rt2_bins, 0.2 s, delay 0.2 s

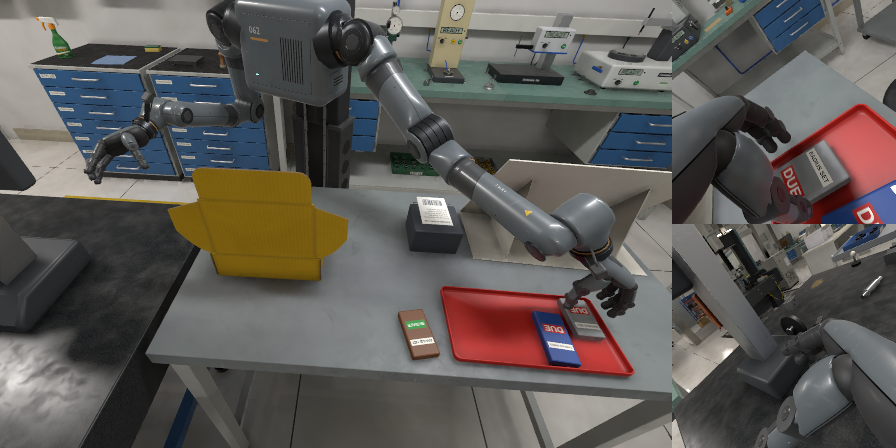R 539 -205 160, 62 68 -39, 74 -67 -1, 96, tips 17 -13 122, 29 104 124, 6 107 125, -18 107 122. L 295 875 53, 9 4 -100, 38 -93 0, 63, tips 17 -7 124, 27 -86 125, 6 -86 125, -16 -87 121. Base. Camera 871 578 584, -67 -34 -66, -48 88 3

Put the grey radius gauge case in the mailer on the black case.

0 128 128 128 128 128 128 0 128 128 128 128 128 128 128 128 128 128 128 128 128 126 120 128 128 128 88 128 128 128 128 128 128 128 128 128 128 128 128 128 128 128
